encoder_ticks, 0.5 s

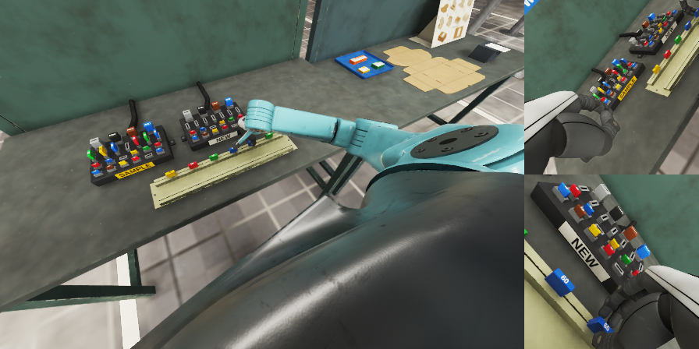R joints 39 46 -47 111 19 -84 52, 504 -291 44, -1 -18 -98, 99 -15 2, 16, tips 15 31 124, 24 62 125, 7 61 126. L joints 78 93 -61 139 85 -63 25, 365 302 238, 0 0 -100, -91 42 0, 0, tips 33 -78 95, 29 -110 121, 6 -40 64. Torso joints 345. Base. Camera 111 -42 527, 43 -33 -84, -61 -80 0
2493,2572,1519,3313,2261,1089,2640,16,15,31,124,24,62,125,7,61,126,2936,3106,1356,3633,3011,1333,2332,0,33,-78,95,29,-110,121,6,-40,64,345,0,0,2048

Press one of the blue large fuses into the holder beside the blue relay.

2488,2570,1516,3308,2254,1097,2643,0,15,35,124,24,52,126,6,57,125,2936,3106,1356,3633,3011,1333,2332,0,33,-78,95,29,-109,121,5,-40,64,345,0,0,2048
